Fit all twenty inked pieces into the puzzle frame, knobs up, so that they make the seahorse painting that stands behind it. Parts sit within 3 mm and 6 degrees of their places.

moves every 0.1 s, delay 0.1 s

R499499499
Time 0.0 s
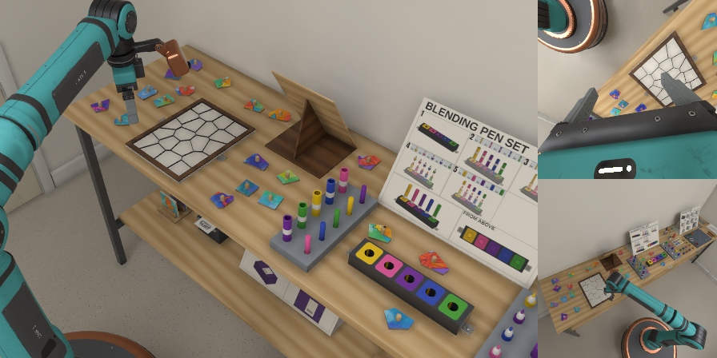C544 R414700529500600500473500596110

B500505500
B499518500
B498535500
B497548500
B497554499
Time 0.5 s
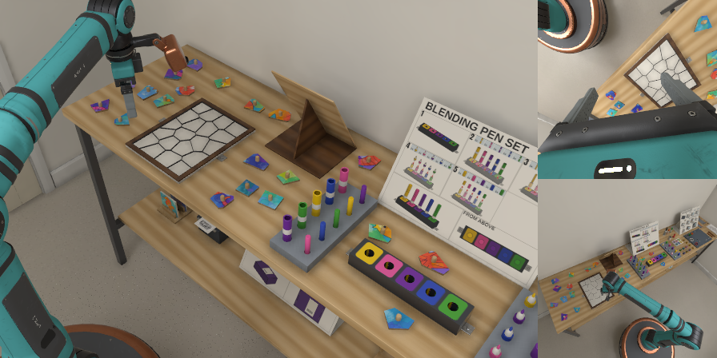C544 R412700537500600500473500596110

B497552499
B497543500
R500498497 B498527500
hold
hold
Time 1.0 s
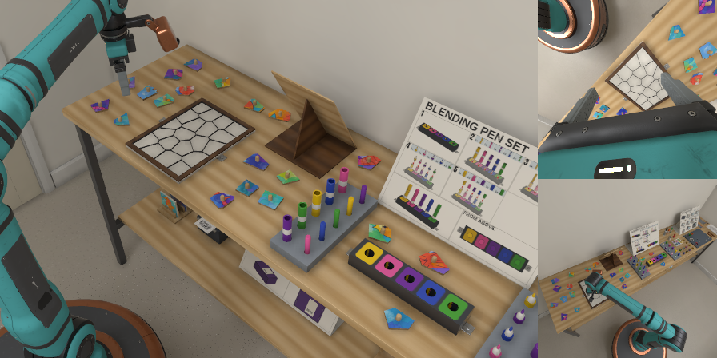C544 R405700558500600500473500596110

hold
hold
hold
hold
hold
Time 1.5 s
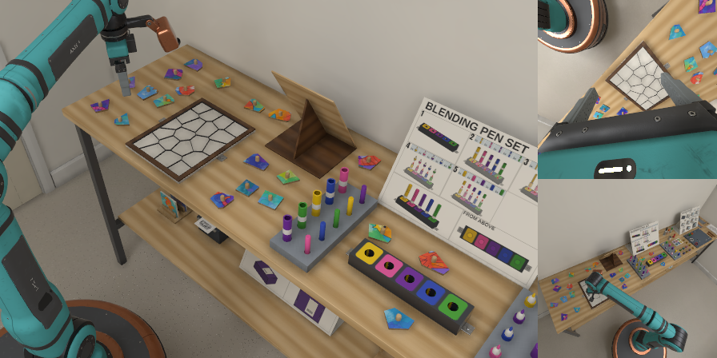C544 R405700557500600500473500596110

R502503507500498500460
R506508517500496500460
R511514532500493500460
R515518541501491500460
R517522547501489500460
R518523549500488500479
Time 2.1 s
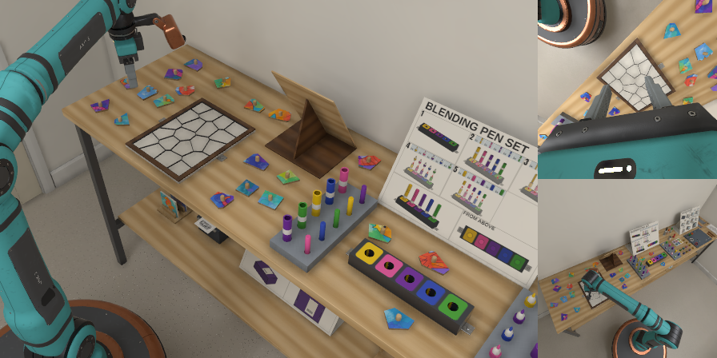C544 R409704567500600500466500594049

R518523550500488499500
R518523551500488499500
R518523550501488500500
R517522549501489500500
R516520544501491500500
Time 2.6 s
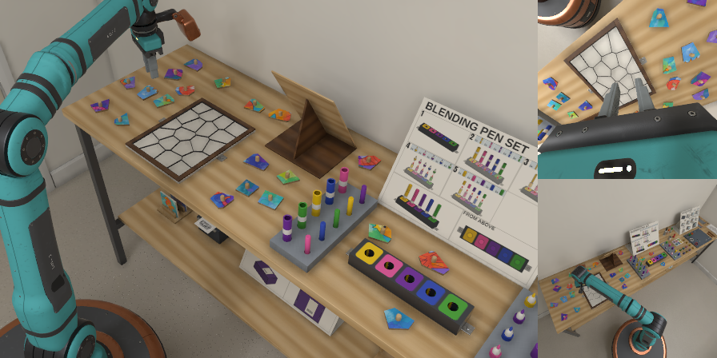C544 R417715590500600499449501586028

R513517537
R510512527501497500500
R506508519
R503503510
hold
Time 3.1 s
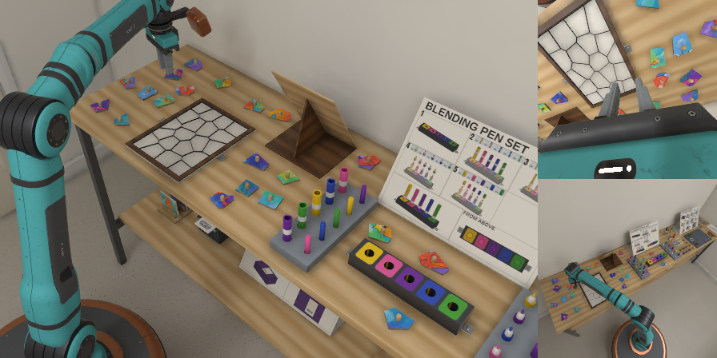C544 R423723606500600500441500581028

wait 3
R499499499
hold
R499498498
hold
R498497498
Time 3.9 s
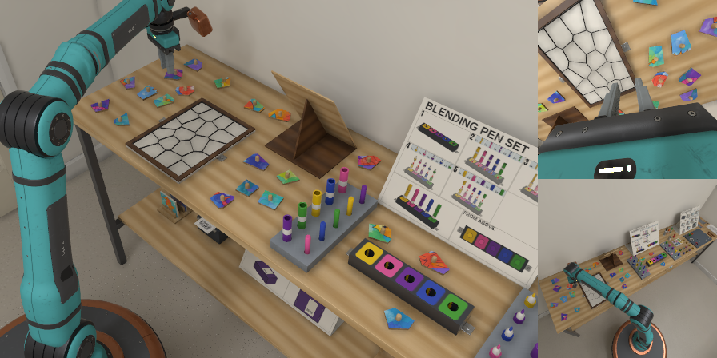C544 R424723607500600500441500581028

hold
hold
hold
R500499498
hold
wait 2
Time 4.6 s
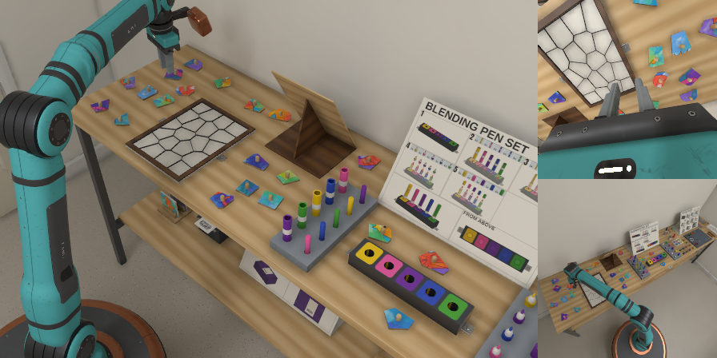C544 R423723607500600500442500581028

hold
R497507505
R494516512
R489529521499500500500
R486537526
R483542530
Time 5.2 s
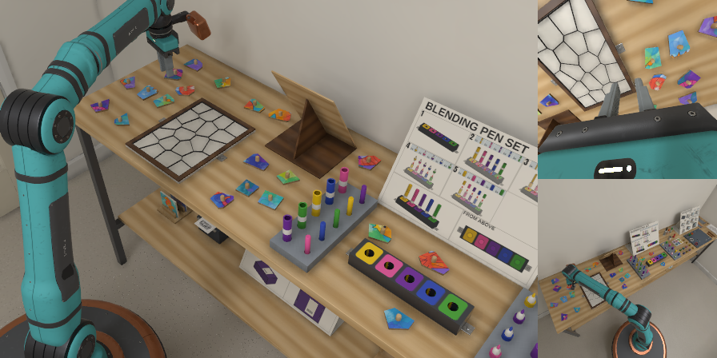C544 R421730612500600500442500581028

R482544531
R483542530
R484539527
R488532520
R493524512
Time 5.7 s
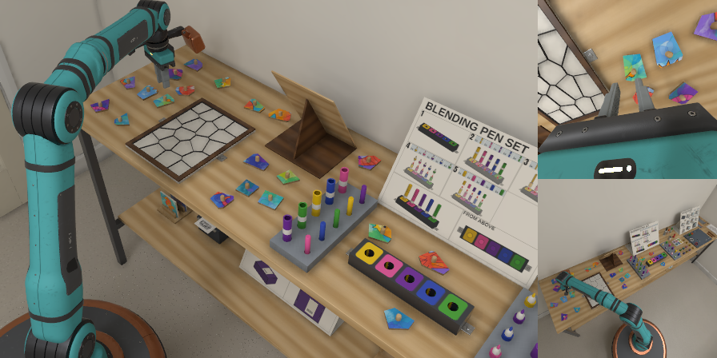C544 R414750625500600499442501581028

R497513504
hold
hold
hold
hold
R499509499
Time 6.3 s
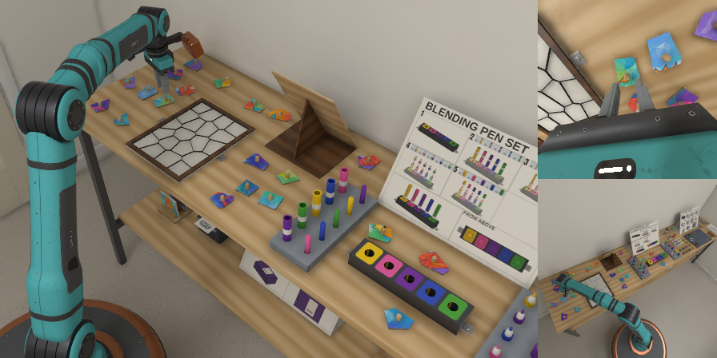C544 R413755628500600500442500581028

R499518498
R499524498
R500521499
R500515499
R500509499
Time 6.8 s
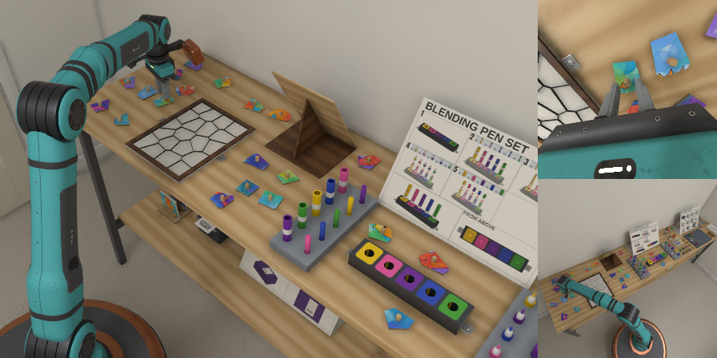C544 R413762627500600500442500581028

R499503499
hold
hold
R499499499501500500473
hold
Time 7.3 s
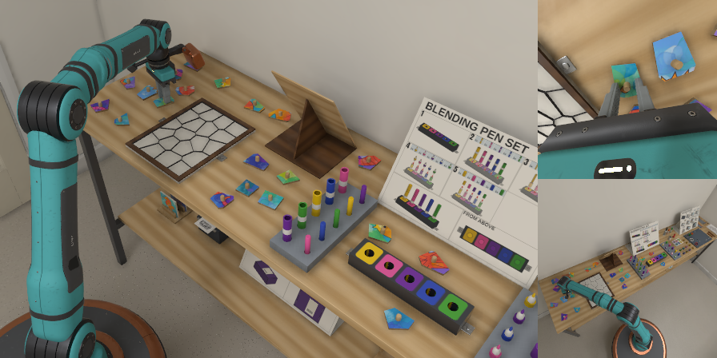C544 R413765628500600500442500581028

hold
R500498499
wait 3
R500488498
R501478496
R509467489
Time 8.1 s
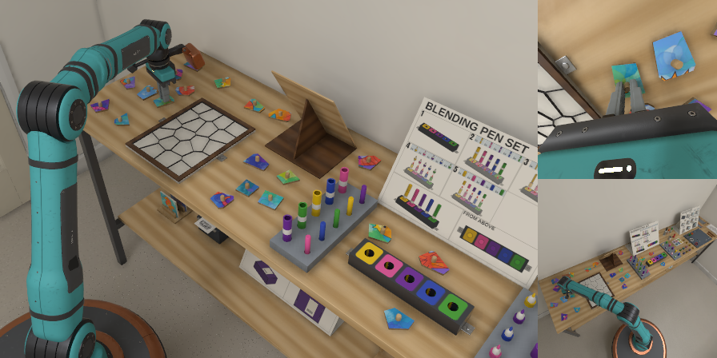C544 R413765628500600500442500581011

R518466480
R530473469500498500500
R537485461499497500500
R540494458499496499500
R538500460500496499500
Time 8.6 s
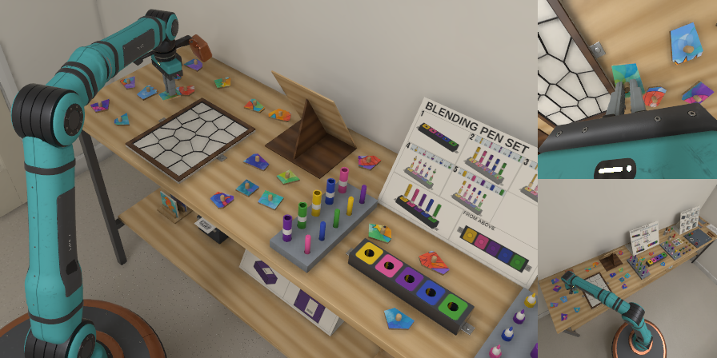C544 R422753618500600500440499580011

R531506467500496499500
R522512476
R512516486
R505516494
R500510498
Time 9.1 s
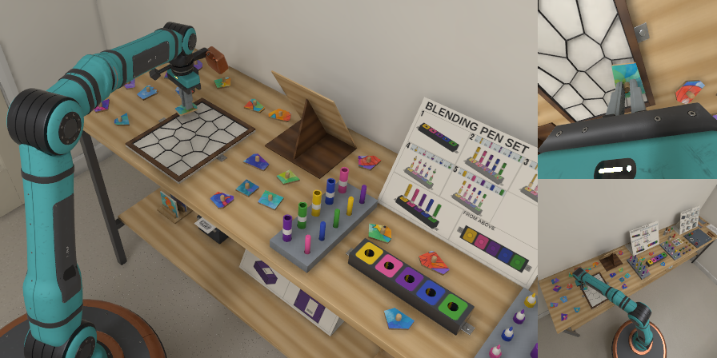C544 R435757605500600500436500577011

hold
R499499499
hold
hold
hold
hold
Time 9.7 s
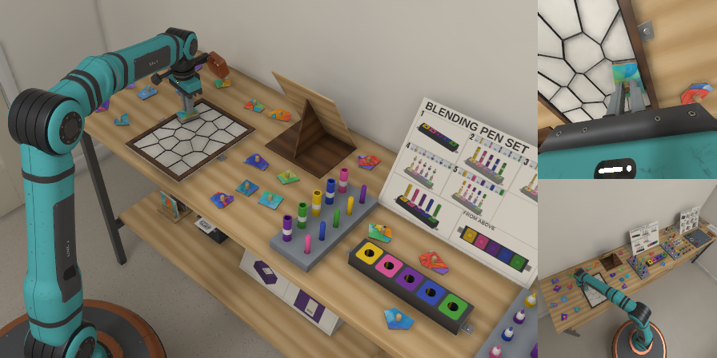C544 R435760604500600500436500577011

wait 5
R499502499
R498506499
R498508499
R499507499
R500504499
R500502499500499500516
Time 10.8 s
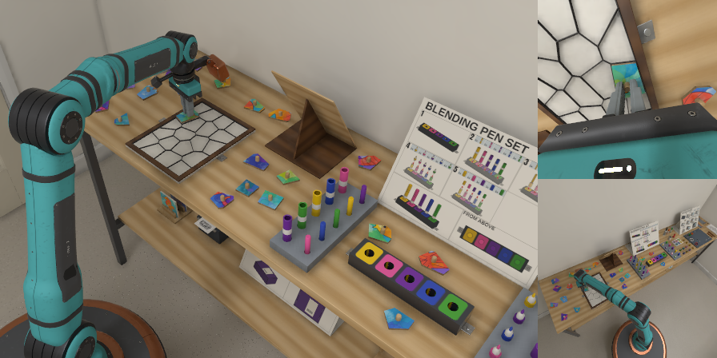C544 R435763605500600500436500577011

hold
hold
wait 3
R499489499
R498479502
R496471514
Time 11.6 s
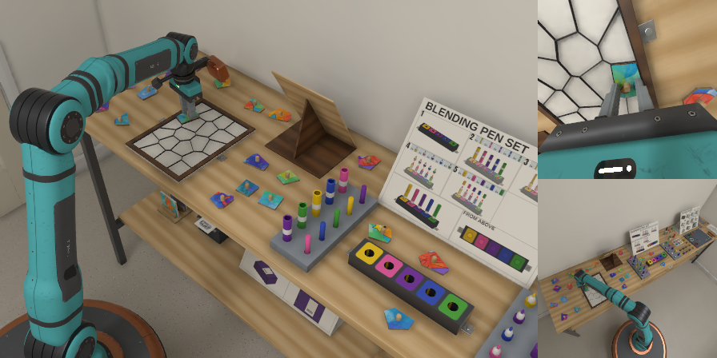C544 R435763605500600500436500577027

R494472529500499500500
R491480543500496500500
R490488552500494500500
R488494556501493500500
R488497556500493500500
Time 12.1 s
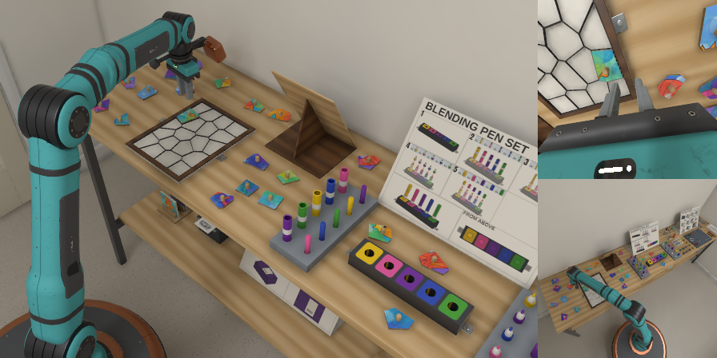C544 R433753616500600500434500575027

R489498551500493500500
R490499544500494500500
R494503530
R496506517
R498505506
